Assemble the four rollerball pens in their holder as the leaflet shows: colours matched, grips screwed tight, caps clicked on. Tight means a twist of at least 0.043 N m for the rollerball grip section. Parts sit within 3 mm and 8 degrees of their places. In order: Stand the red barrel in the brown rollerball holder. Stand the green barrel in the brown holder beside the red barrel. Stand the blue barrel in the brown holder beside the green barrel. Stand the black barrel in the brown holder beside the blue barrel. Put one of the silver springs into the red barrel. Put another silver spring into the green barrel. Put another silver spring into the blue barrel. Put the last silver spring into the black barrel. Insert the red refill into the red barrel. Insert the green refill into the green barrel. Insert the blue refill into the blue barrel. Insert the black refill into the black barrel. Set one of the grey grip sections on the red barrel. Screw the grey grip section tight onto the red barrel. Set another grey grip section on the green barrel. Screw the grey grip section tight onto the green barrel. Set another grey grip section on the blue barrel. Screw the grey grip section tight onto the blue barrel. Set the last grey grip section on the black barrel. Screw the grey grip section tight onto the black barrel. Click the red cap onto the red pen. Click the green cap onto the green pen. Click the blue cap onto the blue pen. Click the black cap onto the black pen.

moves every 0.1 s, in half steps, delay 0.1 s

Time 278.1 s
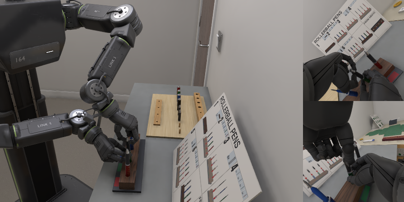C528 R481638414583553517520500402008t512528605i520549605m506549605r492536547l482535543e374607396 L482626414508600501402508519000t510471591i521455592m506462558r491465552l482466547e476542478

Lt497499499i502500499
Lt495502499i503496500
Lt497502499i502496500
Lt502503499i498495500
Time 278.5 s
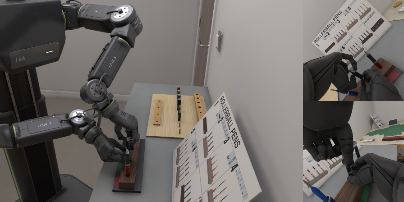C528 R481638414583553517520500402008t512528605i520549605m506549605r492536547l482535543e374607396 L482626414508600501402508519003t506472590i523452592m506462558r491465552l482466547e476542478

Lt506503500i494496500
Lt508502500i493497500
Lt499500500i501500500
Lt502500500i499498500m500501503r500501502l500500501
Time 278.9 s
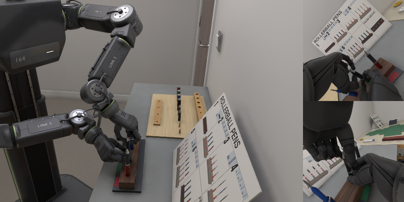C528 R481638414583553517520500402008t512528605i520549605m506549605r492536547l482535543e374607396 L482626414508600501402508519007t513475590i518448592m506462558r491465552l482466547e476542478

Rt501517494 Lt502500501i498498500m499501505r500501503
Lm499501504r500501503l500500501
L494500500t502500500r500501502l500500501
L490500501t501500500i498499500
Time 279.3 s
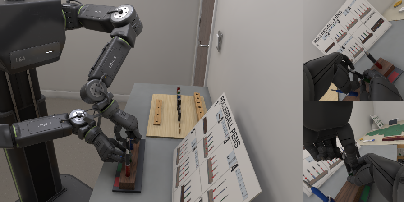C528 R481638414583553517520500402008t513528605i520549605m506549605r492536547l482535543e374607396 L482626414508600501402508519008t514475591i516447592m505463562r491466555l482466549e476542478

L490500501
hold
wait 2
Lt500496500i501505500l501501501
Lt500495500
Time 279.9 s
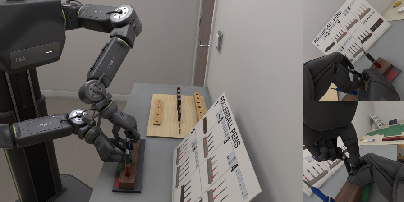C528 R481638414583553517520500402008t513528605i520549605m506549605r492536547l482535543e374607396 L481627414508600501402508519008t515475591i515446592m505463562r491466555l482466549e476543477

Li501506500
Li500502500
Li500500499
Lt500501498i500504497
Lt500497497i501508496m500500498r500500498l500500498
Lt501493495i502512494m500500497
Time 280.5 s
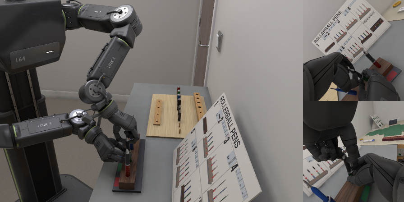C528 R481638414583553517520500402008t513528605i520549605m506549605r492536547l482535543e374607396 L481627414508600501402508519002t515471590i515451592m505463562r491466555l482467550e476543477

L496498502i502510495r500500497
Lt501492496i502511495m500500497l501500498
Lr500500498
Lm500500497r500500498l501500498
Lr500500498l500500498
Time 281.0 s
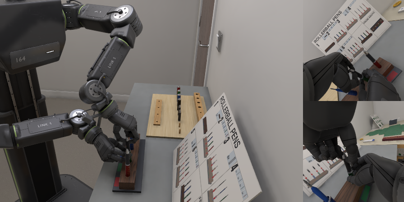C528 R481638414583553517520500402008t513528605i520549605m506549605r492536547l482535543e373607396 L481626414508600501402508519001t515471590i515452592m505463557r492467551l483467546e476542477

hold
Lm500500498r500500498l500500498
hold
hold
Lm500499498r500499498l500499499
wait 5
Li501508496m500500501r500500501l500500501
Lt500501499i500498499m500500502
Lt500503500i500495500r500501502l500501502
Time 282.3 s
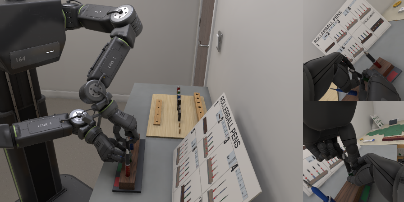C528 R481638414583553517520500402008t513528605i520549605m506549605r492536547l482535543e373607396 L481626414508600501402508519001t515471590i515451592m505462553r492466548l482466544e476542477

Lm500500502r500501502
Lt501503500m500500502r500500502l501500502
Lr500500502
Lt501501500m500500502
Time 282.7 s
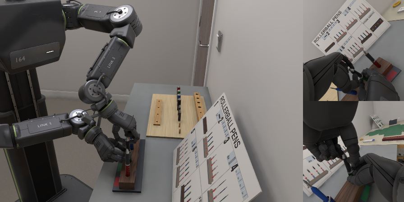C528 R481638414583553517520500402008t513528605i520549605m506549605r492536547l482535543e374607396 L481626414508600501402508519007t515474589i515447592m505462556r492467551l482466546e476543477

Lt500497500i500504499l500500501
Rt500518493i499492497m499492496 Lt500491498i501510497r500500501
Lt501486496i502515495m500500501
Lt499488495i503514494r500500501
hold
